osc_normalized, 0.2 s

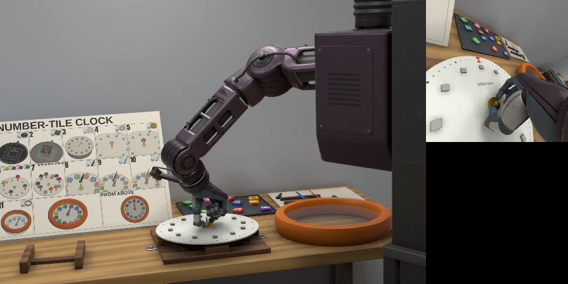R 499 -4 821, 0 0 -100, 17 -98 0, 10, tips 16 23 90, 15 54 91, 6 37 58, -8 35 52, -18 34 47. Base. Camera -662 994 1276, 74 -65 -17, -67 -74 -4

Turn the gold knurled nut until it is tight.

[0.000, 0.000, 0.000, -0.006, 0.002, 0.139, 0.82, 0.006, -0.019, 0.005, 0.003, 0.014, 0.008, 0.000, 0.000, 0.000, 0.000, 0.000, 0.000, 0.000, 0.000, 0.000, 0.000, 0.000, 0.000]
